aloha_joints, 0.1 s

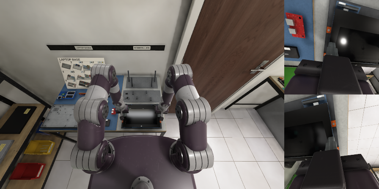R joints -6 49 24 108 -74 -4 80, 378 -139 31, 1 7 -100, 0 -100 -7, 0. L joints -5 51 20 108 -89 -4 94, 382 145 30, 0 -7 -100, -1 -100 7, 0. Torso joints 785. Base. Head 0 55. Camera 15 0 847, 57 0 -82, 0 -100 0
[-0.089, 0.884, 0.358, 1.893, -1.551, -0.069, 1.633, 0.00, -0.108, 0.848, 0.415, 1.878, -1.296, -0.072, 1.402, 0.00, 0.785, 0.000, 0.000, 0.000, -0.001, 0.959]

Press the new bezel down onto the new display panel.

[-0.090, 0.886, 0.372, 1.876, -1.545, -0.069, 1.627, 0.00, -0.108, 0.857, 0.422, 1.864, -1.293, -0.072, 1.399, 0.00, 0.785, 0.000, 0.000, 0.000, -0.001, 0.959]
